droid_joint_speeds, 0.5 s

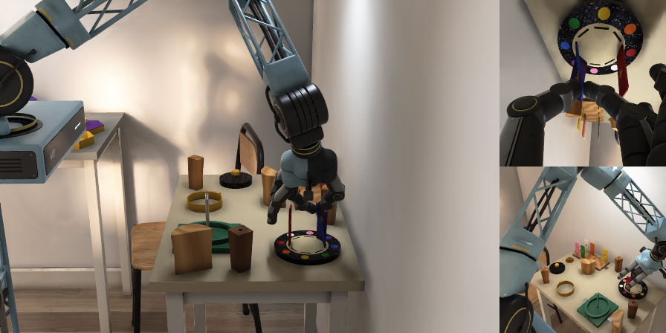R joints -25 54 -49 110 83 65 117, 715 -9 910, 17 43 -89, -98 19 -10, 0, tips 0 -13 175, 30 94 176, 0 8 178, -30 94 176. Torso joints 554. Camera 561 -1280 1462, 1 94 -34, 100 -1 -1

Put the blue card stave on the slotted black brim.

[0.01, 0.01, 0.01, 0.00, 0.01, -0.01, -0.01, 1.00, 0.000, 0.000, 0.000, 0.000, 0.000, 0.000, 0.000, 0.000, 0.000, 0.000, 0.000, 0.000, 0.000]
